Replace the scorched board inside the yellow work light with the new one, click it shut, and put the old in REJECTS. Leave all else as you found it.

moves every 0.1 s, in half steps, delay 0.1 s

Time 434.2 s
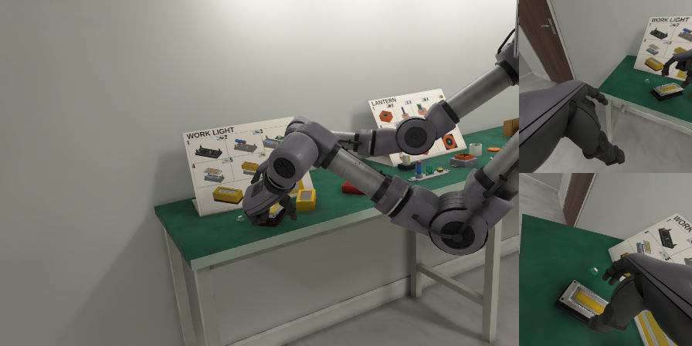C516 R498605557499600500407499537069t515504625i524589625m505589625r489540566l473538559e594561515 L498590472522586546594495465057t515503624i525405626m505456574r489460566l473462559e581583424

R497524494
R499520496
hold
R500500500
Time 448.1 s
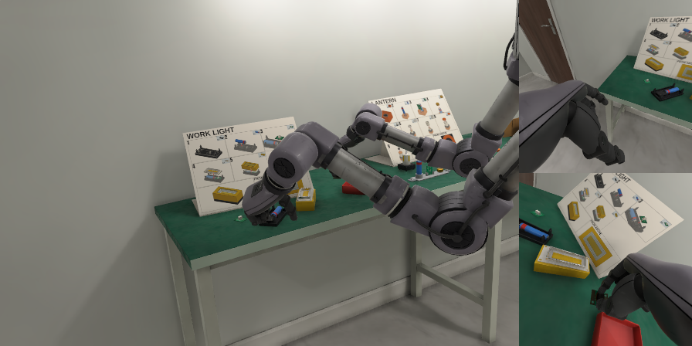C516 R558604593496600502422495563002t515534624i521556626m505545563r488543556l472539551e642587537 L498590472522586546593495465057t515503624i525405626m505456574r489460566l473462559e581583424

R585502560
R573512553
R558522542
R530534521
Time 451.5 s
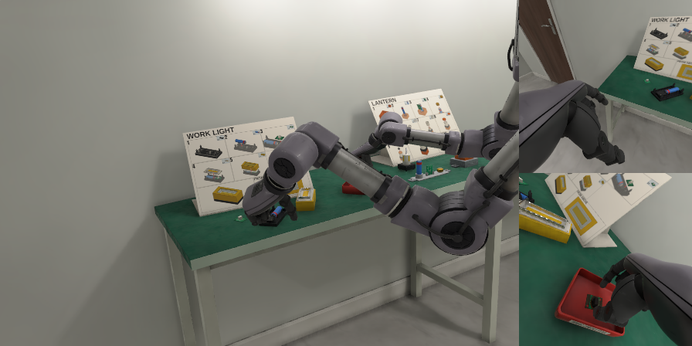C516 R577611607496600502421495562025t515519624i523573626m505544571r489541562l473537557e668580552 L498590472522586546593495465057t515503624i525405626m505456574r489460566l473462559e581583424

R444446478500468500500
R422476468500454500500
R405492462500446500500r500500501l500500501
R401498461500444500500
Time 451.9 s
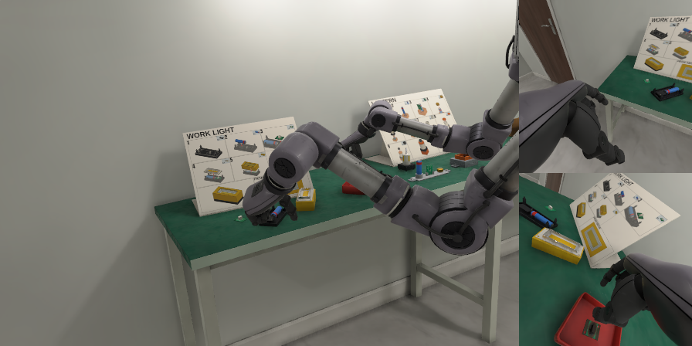C516 R565604602496600501409495541024t515519624i523574626m505543574r489540566l473537559e659580553 L498590472522586546594495465057t515503624i525405626m505456574r489460566l473462559e581583424

R402500462500444500500
R404500461500444500500
R404498461500444500500
R405498462500446500500
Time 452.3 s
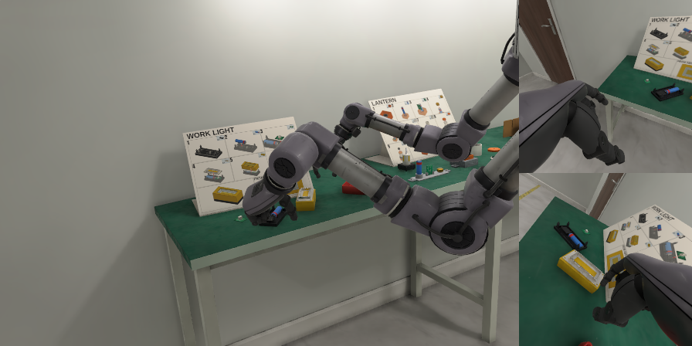C516 R544604593496600499400496502024t515519624i523574626m505543574r489540566l473537560e636577549 L498590472522586546594495465057t515503624i525405626m505456574r489460566l473462559e581583424

R412498464500450500500
R426500470501458501500
R444504478501468501500
R462508486501478501500
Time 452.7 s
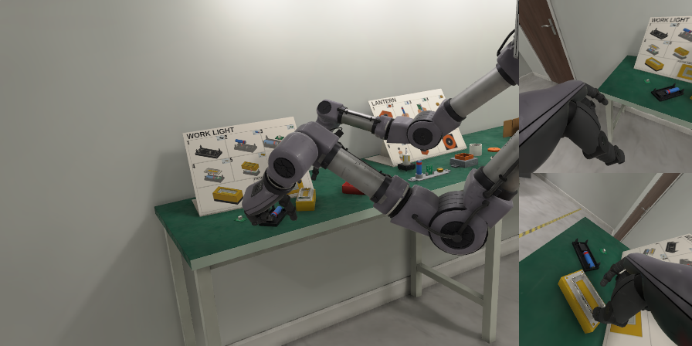C516 R527604586496600498405496468024t515519624i523574626m505543574r489540566l473537560e614565547 L498590472522586546594495465057t515503624i525405626m505456574r489460566l473462559e581583424

R482508492
R494504497500496500500
hold
hold
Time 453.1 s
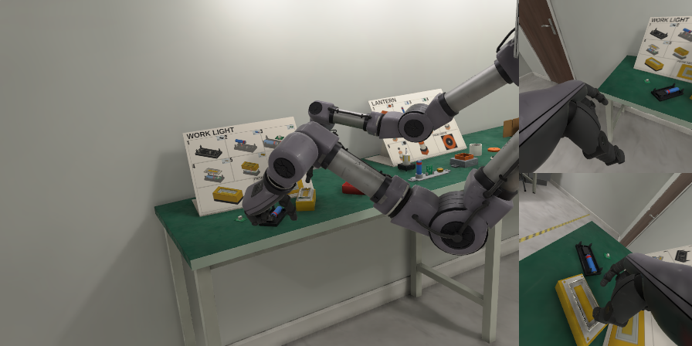C516 R524605585496600497408496461024t515519624i523574626m505543574r489540566l473537560e608559546 L498590472522586546594495465057t515503624i525405626m505456574r489460566l473462559e581583424

hold
hold
B504500505
B516502517
B532505534
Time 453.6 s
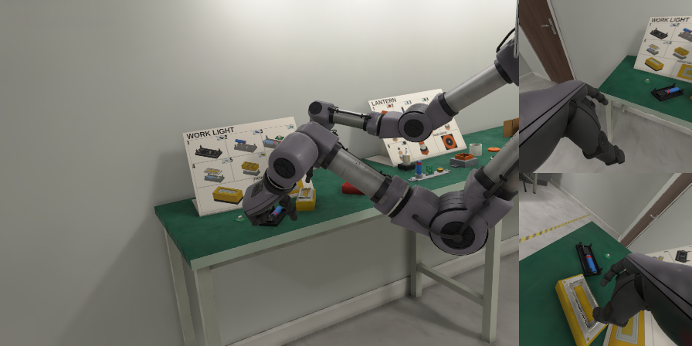C516 R523605584496600498408496461024t515519624i523574626m505543574r489540566l473537560e607559546 L498590471522586546594495465057t515503624i525405626m505456574r489460566l473462559e581583424

B545508548
B551509555
B548509551
B537506539
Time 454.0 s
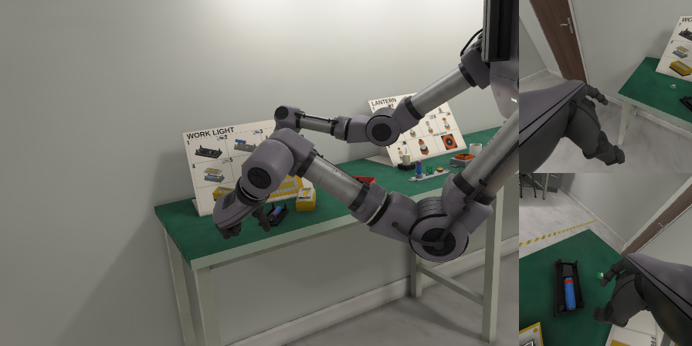C516 R490605571496600497414495450024t515519624i523574626m505543574r489540566l473537560e579559543 L479590456516586549597495477057t515503624i525405626m505456574r489460566l473462559e568583419

B521503522
hold
hold
hold
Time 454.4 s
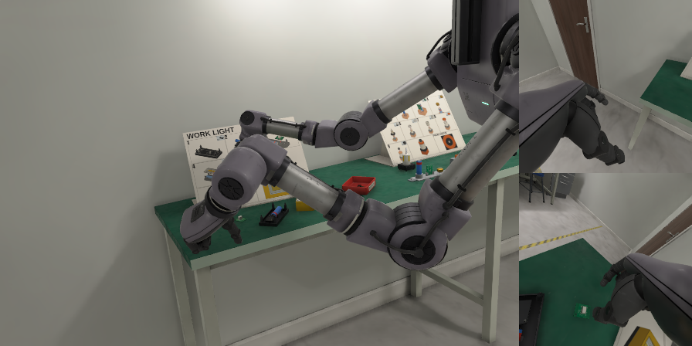C516 R471605561497600497418496444024t515519624i523574626m505543574r489540566l473537560e562559540 L468590445512586550599495484057t515503624i525405626m505456574r489460566l473462559e560583415

hold
hold
hold
hold
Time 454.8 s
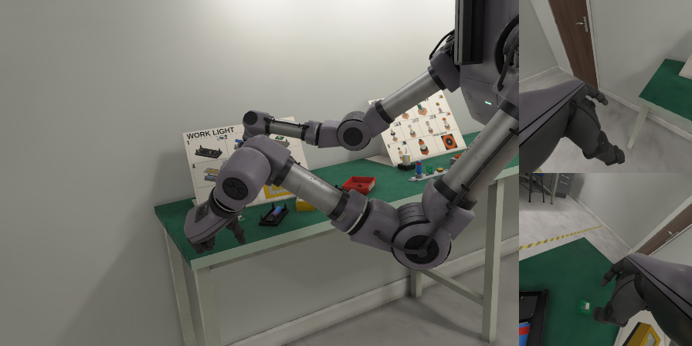C516 R472605561497600497417496444024t515519624i523574626m505543574r489540566l473537560e562559540 L469590445512586550599495484057t515503624i525405626m505456574r489460566l473462559e560583415

hold
R499504499
R497522500
R497544500
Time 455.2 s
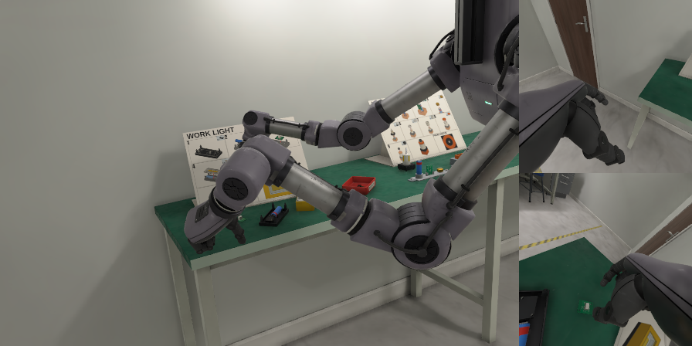C516 R472605561497600497417496444024t515519624i523574626m505543574r489540566l473537560e562559540 L469590445512586550599495484057t515503624i525405626m505456574r489460566l473462559e560583415

R496548498
R497540497
R500524500
hold
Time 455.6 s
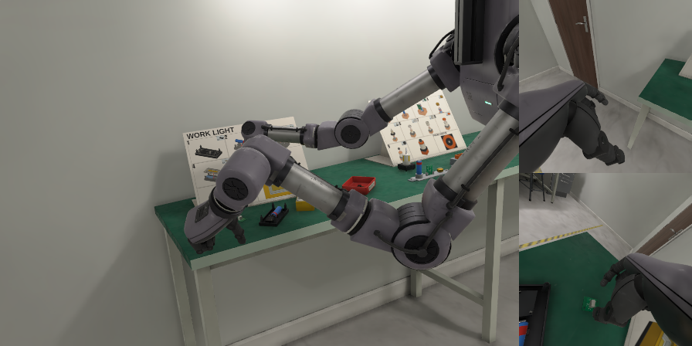C516 R471614561497600497417496444024t515519624i523574626m505543574r489540566l473537560e560557539 L469590445512586550599495484057t515503624i525405626m505456574r489460566l473462559e560583415

hold
hold
hold
R500510500t500502500i500498500
R499520501t500505500i499495500
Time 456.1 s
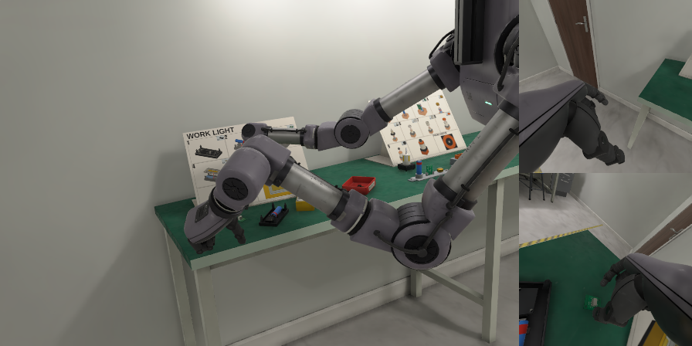C516 R471615561497600497417496444024t515519624i523574626m505543574r489540566l473537560e560557539 L469590445512586550599495484057t515503624i525405626m505456574r489460566l473462559e560583415

R499524501t500505500
R499522501t500505500i499495500
R500520500t500504500i499495500
R500514500t500504500i499495500
